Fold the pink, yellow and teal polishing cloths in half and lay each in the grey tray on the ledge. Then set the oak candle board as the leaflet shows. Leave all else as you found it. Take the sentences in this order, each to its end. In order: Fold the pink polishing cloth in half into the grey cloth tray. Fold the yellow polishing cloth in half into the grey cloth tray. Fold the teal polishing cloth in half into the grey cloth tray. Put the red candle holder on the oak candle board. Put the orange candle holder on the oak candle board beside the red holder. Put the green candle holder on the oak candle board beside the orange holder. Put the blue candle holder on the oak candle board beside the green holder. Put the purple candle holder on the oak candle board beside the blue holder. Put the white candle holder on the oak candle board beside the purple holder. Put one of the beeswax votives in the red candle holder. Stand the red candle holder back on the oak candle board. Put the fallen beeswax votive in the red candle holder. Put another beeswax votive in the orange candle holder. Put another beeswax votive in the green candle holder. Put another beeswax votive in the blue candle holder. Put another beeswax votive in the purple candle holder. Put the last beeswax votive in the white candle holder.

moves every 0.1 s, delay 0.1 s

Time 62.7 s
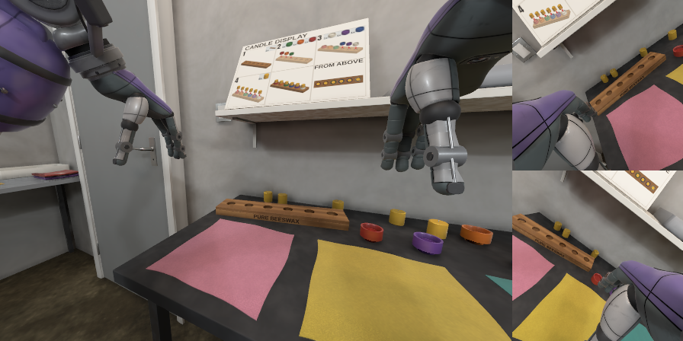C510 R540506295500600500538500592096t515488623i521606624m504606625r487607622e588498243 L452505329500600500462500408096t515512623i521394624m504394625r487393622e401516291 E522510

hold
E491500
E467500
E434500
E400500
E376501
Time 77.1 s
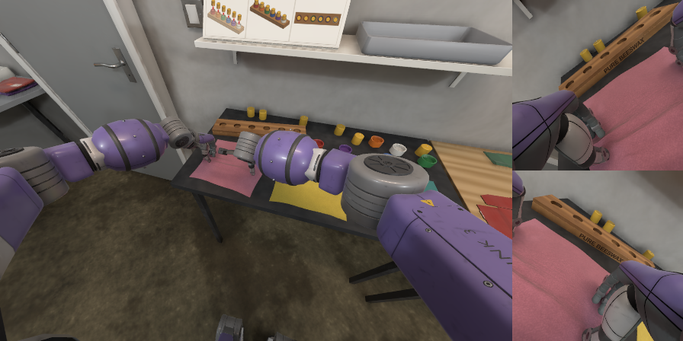C550 R497623360500600501527499596031t515517625i521569625m504559626r488557622e546554288 L452623373500600501473501404020t515469625i521439626m504430626r488446622e401555292 E515550

Rt504536488i499481494m501490496r500499500 Lt500491499i500503499r500506500
Rt502523491i499486495m501491497r500496500 Lt500491499
Rt498485505i501510503m500504503r500497500 Lt501485495i499508497m500504499r500494500
Rt498491504i501506502m499503502r500498500 Lt503473488i499516494m500508497
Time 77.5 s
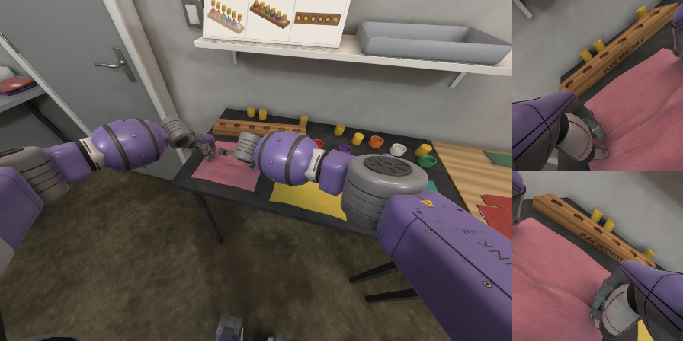C550 R497624360500600501527499596000t517543619i520557622m505551623r488556622e546555288 L452623373500600500473500404010t515463625i521445625m504431625r487451622e401555292 E515550

Rt499504500i500498500m500499500r500498500 Lt505466482i498522491m500511496r500494500
Rt502523491i499487496m500494498 Lt505469484
Rt503527488i499485495m501493497 Lt504474486
Ri500488496m500492497r500498500 Lt504482491r500501500
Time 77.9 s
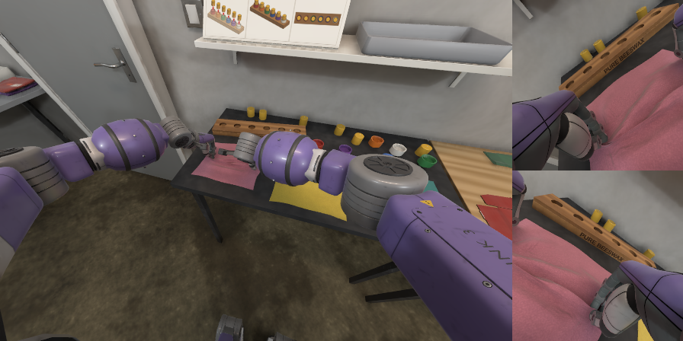C550 R497624360500600501527499596000t516543621i520556623m504552624r488554622e546555288 L452623373500600501473501404000t514447618i522452624m504439622r487445622e401555292 E515550

Rt503521490r500498500 Lt505485492i497514493
Ri500487495m500491497r500498500 Lm500504499
Rt503522489i499486494m501491496r500497500 Lr500501500
Rt502522489i498485494 Li498515492
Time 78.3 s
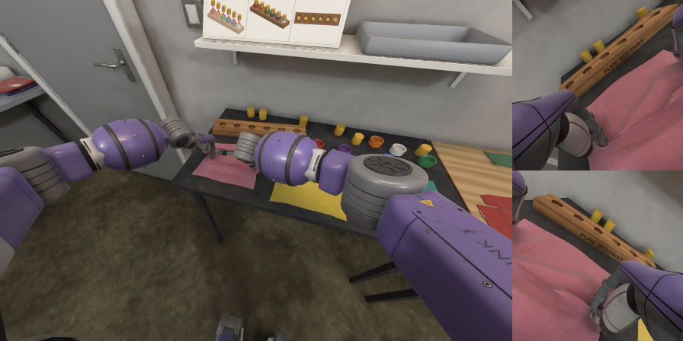C550 R497623360500600501527499596000t517544621i522556624m503550624r488552622e546555288 L452623373500600501473501404000t512445618i521452624m504439622r487446622e401555292 E515550

Rm501491496 Lt507485491
Rt502523489i499484494r500499500
Rr500499500
Rt503524488i500483493m502491496r500498500 Li498515493
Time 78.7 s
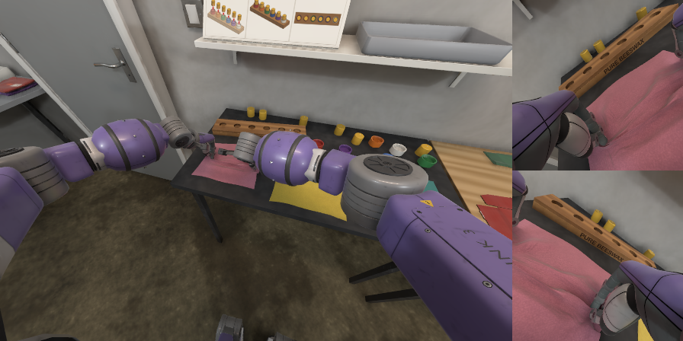C550 R497623360500600501527499596000t516544621i520556624m503549624r488550622e546554288 L452623373500600501473501404000t512445618i521453624m504440623r487447622e401555292 E515550

R501498500m502490496 L499501500
R500495500t503525487 L499497500
R500491501t503525487i500482492r500499500 L499492499m501504499
R500487500m503491495r500499500 L499488499r500501500
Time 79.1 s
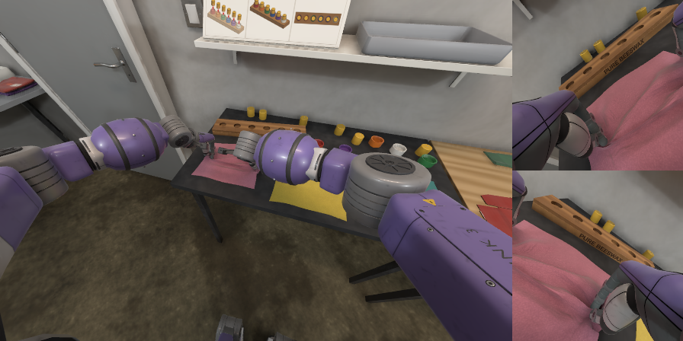C550 R497621360500600501527499596000t516544622i519556625m502547625r488548622e547553288 L452621373500600500473500404000t512445618i521454624m504440623r487447622e400554292 E515550

R500485500 L500486500
R500486500 L500486500t503514506i500498501m500498502r500503500
R500487500t503525487m501490494 L500486500t503511507i500500501m500501502r500506500
R500486500 L500486500m500502501
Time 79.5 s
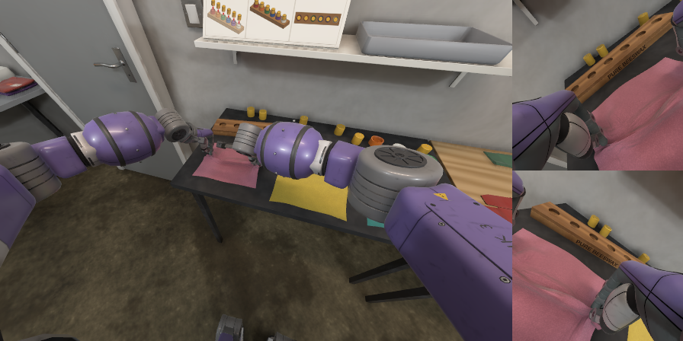C550 R497616360500600501527499596000t517544622i518556625m505549626r488547622e548551289 L452616373500600500473500404000t511448619i521453624m504439624r487448622e399552292 E515550

R500485500 L500485500t504505504m500504500
R500486500 L500486500t505503502i500498501m500505500r500497499
R500487500 L500487500t505505502i500497501m500505500
R500492500 L500492500t504506501m500506500
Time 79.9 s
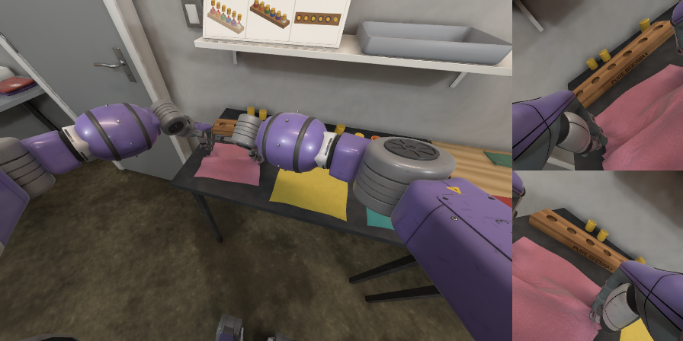C550 R497610360500600501527499596000t516544622i518556625m504548625r488547622e550548290 L452610373500600500473500404000t510452623i521452625m504441626r487451621e398550292 E515550

Li501498501m500507499
Lt504504501m500503499
R500500500 L500500500t504500500i501499500m500502498
hold
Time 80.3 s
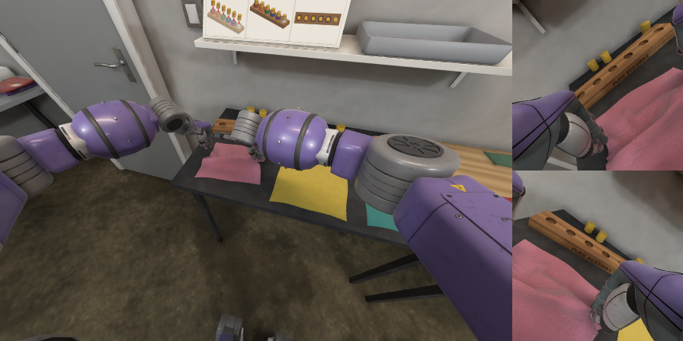C550 R497609360500600501527499596000t516544622i518556625m504548625r488547622e550547290 L452609373500600500473500404000t511456624i522450626m504445626r487449621e398550292 E515550

L501501500t502502500i500497500m500497499r500496501
L501503499t502515501i501485502m500489500r500488501
L502506499t503522502i502479502m500484501r500477501
L503507498t501524501i500482501m500487500r500481500
